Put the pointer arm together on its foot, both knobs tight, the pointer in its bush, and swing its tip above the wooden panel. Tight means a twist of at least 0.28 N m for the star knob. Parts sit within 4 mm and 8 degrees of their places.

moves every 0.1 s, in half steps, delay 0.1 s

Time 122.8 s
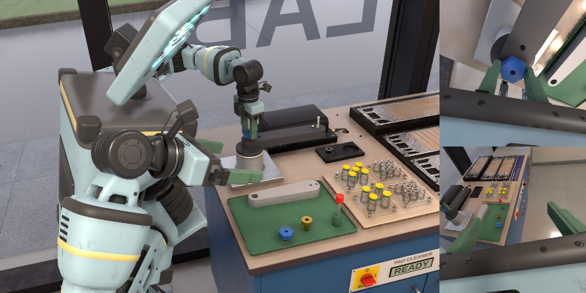C532 R506607405577543548554496416110e445645337 L517679554501600500529500404039e457626602

L502498501500608500500
L502498501500594500500
L502498501498558499500
L502498501498522499500
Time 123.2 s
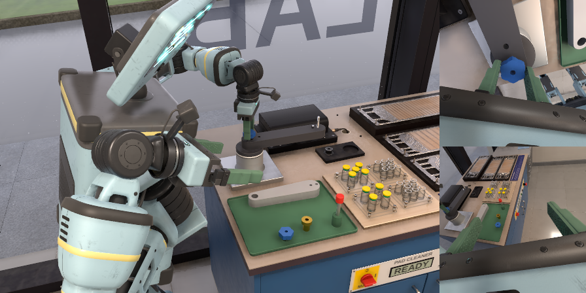C532 R506607405577543548554496416110e445645337 L517679554501600500466501406039e457627602

hold
hold
L502498501500498500514
L502498501500498500509
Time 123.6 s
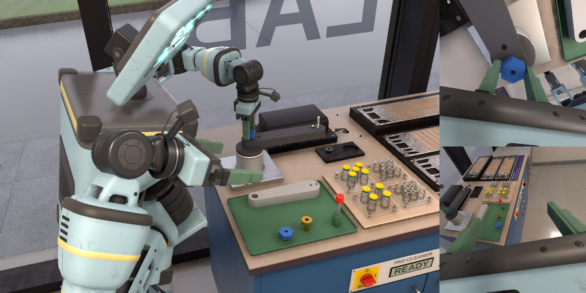C532 R506607405577543548554496416110e445645337 L517679554501600501464501407045e457627602

hold
L499502497498500499500
L498502499498496499500e497494501
L500500500500476500500
